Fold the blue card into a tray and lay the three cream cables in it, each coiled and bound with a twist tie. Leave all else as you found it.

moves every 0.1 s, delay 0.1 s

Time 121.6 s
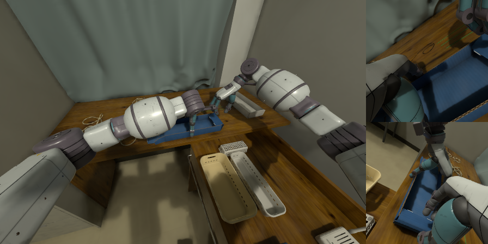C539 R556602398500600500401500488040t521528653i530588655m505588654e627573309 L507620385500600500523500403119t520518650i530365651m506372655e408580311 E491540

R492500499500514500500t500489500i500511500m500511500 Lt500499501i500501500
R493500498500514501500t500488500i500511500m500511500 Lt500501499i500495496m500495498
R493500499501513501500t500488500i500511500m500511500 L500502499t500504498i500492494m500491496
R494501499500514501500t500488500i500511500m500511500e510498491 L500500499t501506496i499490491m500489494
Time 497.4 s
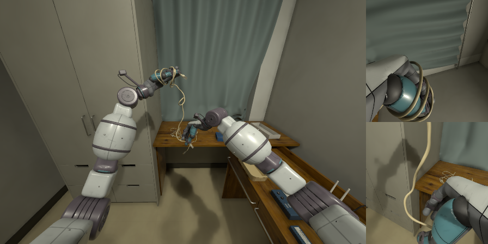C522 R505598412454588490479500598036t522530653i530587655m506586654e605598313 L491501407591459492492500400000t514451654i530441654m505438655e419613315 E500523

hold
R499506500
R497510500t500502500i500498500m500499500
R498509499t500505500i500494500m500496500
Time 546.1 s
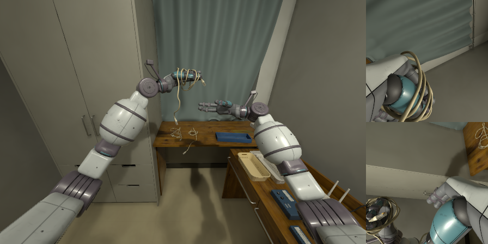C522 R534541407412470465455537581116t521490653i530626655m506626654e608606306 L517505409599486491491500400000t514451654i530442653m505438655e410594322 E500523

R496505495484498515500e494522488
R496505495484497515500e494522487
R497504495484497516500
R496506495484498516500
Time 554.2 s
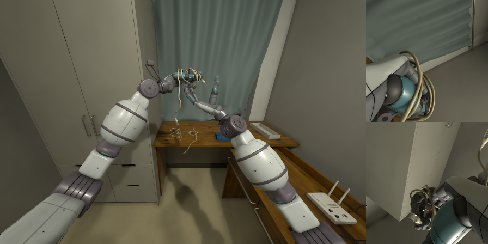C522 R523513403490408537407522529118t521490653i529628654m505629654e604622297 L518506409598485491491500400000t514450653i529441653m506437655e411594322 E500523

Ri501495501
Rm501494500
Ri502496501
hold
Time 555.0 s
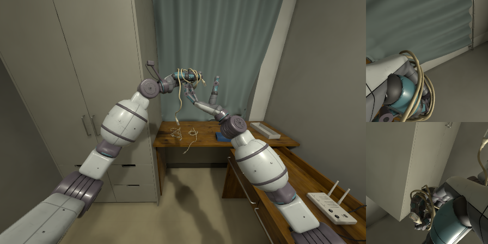C522 R523513403490408537407521529116t521490653i530626655m506626654e603623297 L518506409598485491491500400000t514450653i529441654m506437655e411594322 E500523

R505514497e503508491
R502516497i501497500
R500517496
R499520495i500500499m500501500 Lt510474490i500513494m500509496
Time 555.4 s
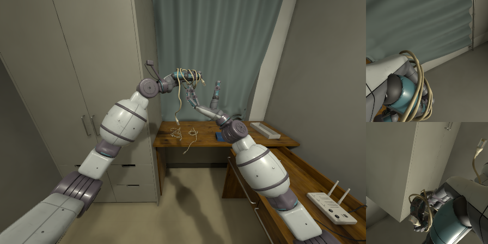C522 R524519402490408537407522530112t521490653i530622656m506622655e603626293 L517505409599485491491500400000t514450653i528441654m506437655e411594322 E500523

R500525494i500504498m500504500 Lt509481494i501509496m500507497
R501527495501500499500i500507497 Lt509483495i501507497m500506497
R502525497504501497500
R503520500508501492500
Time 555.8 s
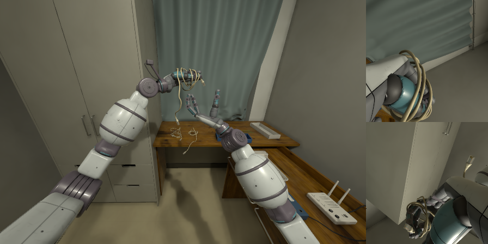C522 R524529400489407536407523530113t521490653i530619657m506626655e600634287 L517505409599486491491500400000t514450653i530442653m505437655e410594322 E500523

R504515503513502488500 Lt509483495
R507508506517502484500i500506498
R507505508519503482500
R509502509520503480500
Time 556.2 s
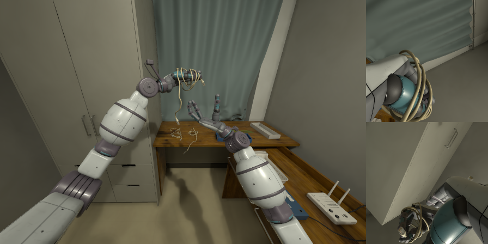C522 R526534400472406518414533538113t521489653i530620656m506626655e596637286 L517505409599486491491500400000t514450653i530441653m505437655e411594322 E500523

R509502509521503480500
R509501508521503480500
R507500508521503480500e514474518
R508499508520503480500
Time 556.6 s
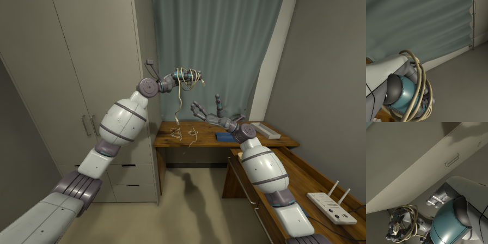C522 R528536403446416493427543553113t521489653i530621656m506626655e598629293 L517505409599486491491500400000t514450653i530441653m505437655e410594322 E500523

R508499508520503480500
R507500507520503480500
R507499507521503480500
R507498506521503480500
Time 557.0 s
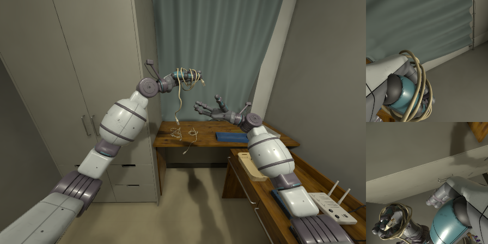C522 R530537405424440474442544569113t521489653i530621656m506626655e604618301 L517505409599486491491500400000t514450653i530441653m505437655e410594322 E500523

R506498506521504479500
R506498506520504479500
R506497505520503480500
R505498505521503480500
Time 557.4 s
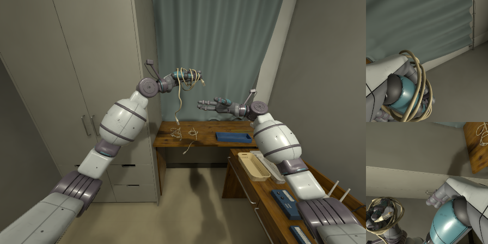C522 R533537407410474465457535583113t521489653i530621656m506626655e609605306 L517505409599486491491500400000t514450653i530441653m505437655e410594322 E500523

R505498505521503480500
R505498504520503480500
R505497504520503480500
R503498502516503485500
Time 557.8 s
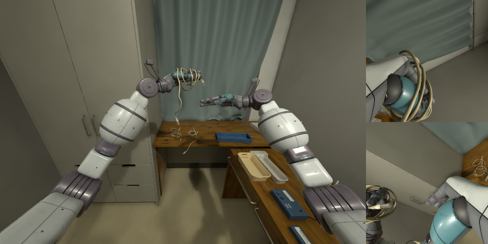C522 R535538409407512466469520593113t521489653i530621656m506626655e613595310 L517505409599486491491500400000t514450653i530441653m505437655e411594322 E500523

R501499501508502492500
hold
hold
hold
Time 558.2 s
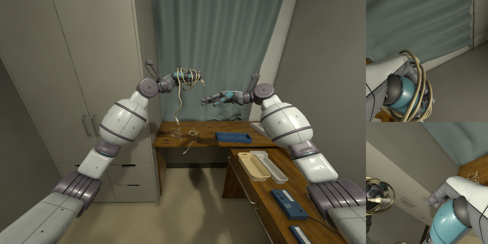C522 R535539410408525470473512595113t521489653i530621656m506626655e615590310 L517505409599486491491500400000t514450653i530441653m505437655e411594322 E500523

hold
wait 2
Ri498506498m499489500
Rt500499500i496508498m499463490
Rt500497499i493508497m501438464
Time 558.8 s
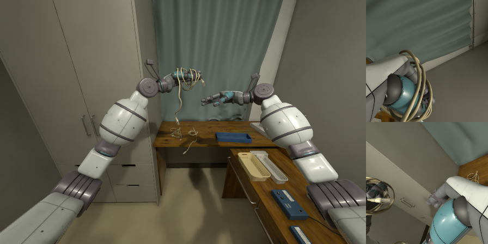C522 R535539410408525470473513595113t521489653i530621656m506624655e615590310 L517505409599486491491500400000t514450653i530441653m505437655e411594322 E500523

Ri494506497m503443448
Rm503467455
hold
Ri499501500m500497491
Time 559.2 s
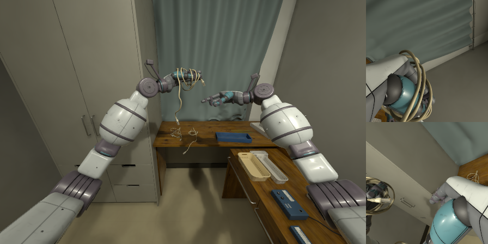C522 R535539410408525470473513595085t521487652i522628653m508557606e615590310 L517505409599486491491500400000t514450653i530441653m505437655e410594322 E500523

Rm500499493
hold
hold
B503499500
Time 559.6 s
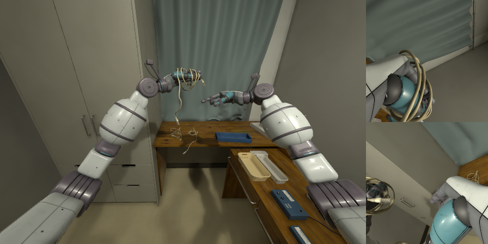C522 R535539410408525470473513595085t521487652i522630653m508554594e615590310 L517505409599486491491500400000t514450653i530441653m505437655e411594322 E500523

B510495499
B520490498
B530485498
B538481497
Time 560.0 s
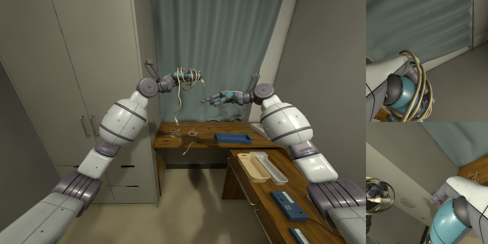C522 R535538410408525470473512595085t521487652i522629653m508554593e617590313 L517505409599486491491501400000t514450653i530441653m505437655e412594325 E500523

B546477496
B552474496
B557471496
B560469495
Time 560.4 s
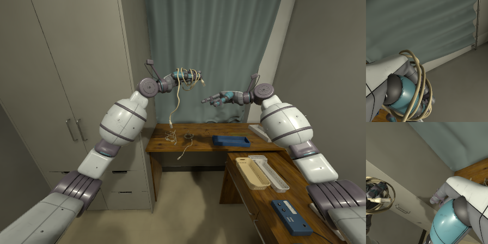C522 R535539410408525470473513595085t521487652i521629653m508554593e617590313 L517505409599486491491500400000t514450653i530441653m505437655e412594325 E500523

B562468495
B563468495
B562469495
B560471495
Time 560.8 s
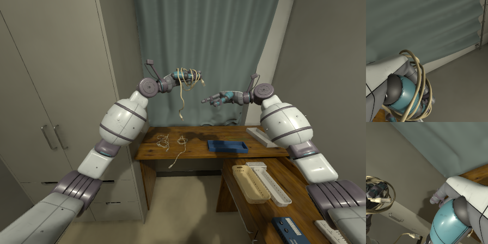C522 R535539410408525470473513595085t521487652i521629653m508554593e617590313 L517505409599486491491500400000t514450653i530441653m505437655e412594326 E500523

B556473496
B550475496
B543478497
B535482497
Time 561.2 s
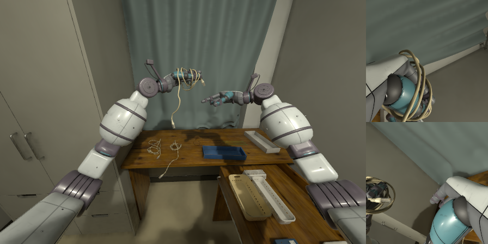C522 R535539410408525470473513595085t521487652i521629653m508554593e615590309 L517506409599486491491500400000t514450653i530441653m505437655e410594321 E500523

B527486498
B518491498
B509496500
hold
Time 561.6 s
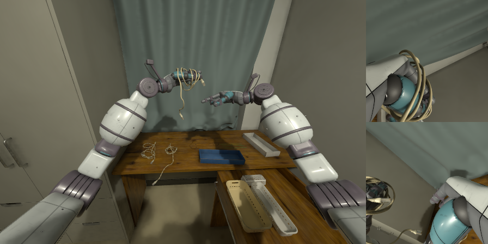C522 R535539410408525470473513595085t521487652i521629653m508554593e614590309 L517506409599486491491500400000t514450653i530441653m505437655e410594321 E500523

hold
B500499499
B502498499
B503498500
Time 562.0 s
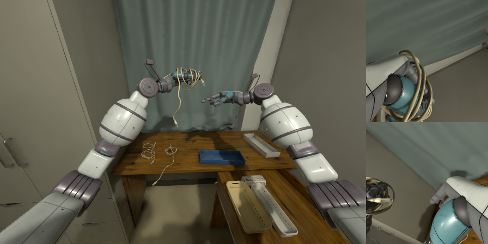C522 R535538410408525470473512595085t521487652i521629653m508554593e615590311 L517505409599486491491500400000t514450653i530441653m505437655e411594323 E500523

B504498500
B504498500
B505498500
B505498500
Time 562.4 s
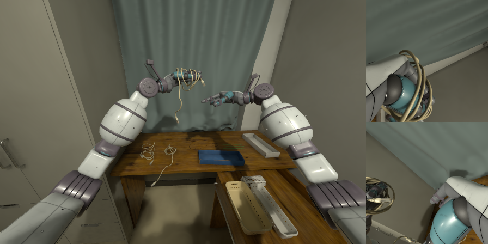C522 R535539410408525470473513595085t521487652i521629653m508554593e615590310 L517506409599486491491500400000t514450653i530441653m505437655e410594322 E500523

B505498499
B506497499
B506497499
B507497500
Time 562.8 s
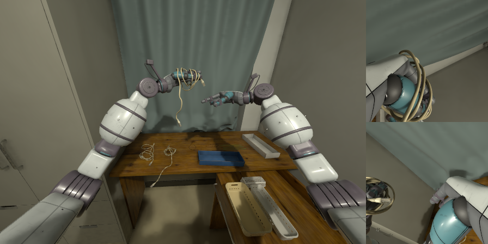C522 R535539410408525470473513595085t521487652i521629653m508554593e615590310 L517505409599486491491500400000t514450653i530441653m505437655e411594322 E500523

B507496500
B508496500
B508496499
B508496499
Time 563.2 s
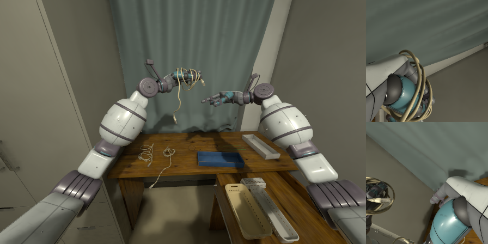C522 R535539410408525470473513595085t521487652i521629653m508554593e615590311 L517505409599486491491500400000t514450653i530441653m505437655e411594322 E500523

B508496499
B509496499
B509495499
B510495499
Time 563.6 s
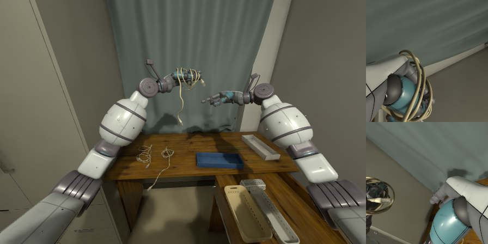C522 R535539410408525470473513595085t521487652i521629653m508554593e615590310 L517505409599486491491500400000t514450653i530441653m505437655e410594322 E500523

B510495500
B510495499
B510495499
B510495499
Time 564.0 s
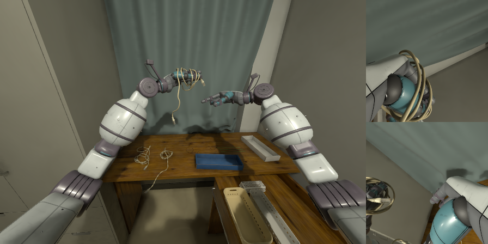C522 R535539410408525470473513595085t521487652i521629653m508554593e615590310 L517505409599486491491500400000t514450653i530441653m505437655e410594322 E500523

B510495500
B510495499
B510495499
B510495499
